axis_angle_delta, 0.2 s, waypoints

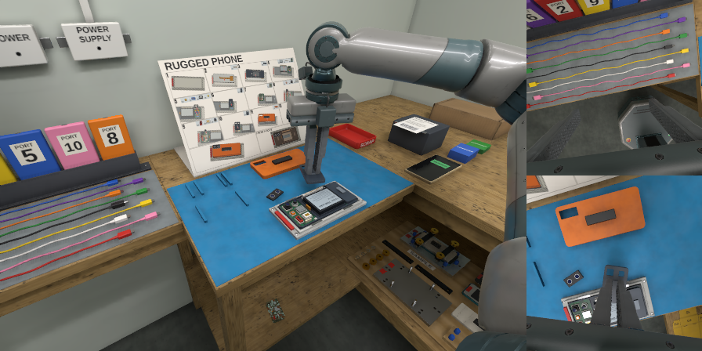R 526 -383 62, 1 -1 -100, -34 -94 1, 9. L 554 248 227, 0 0 -100, 0 -100 0, 128. Base. Head -28 34. Camera 132 -43 384, 73 -39 -56, -47 -88 0

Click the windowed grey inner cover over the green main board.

right position: -5.1 6.2 -0.1; rotation: 0.02 0.03 1.00 17.0; gripper: 0.6
left position: 0.0 0.0 0.0; rotation: -0.56 -0.82 0.12 0.1
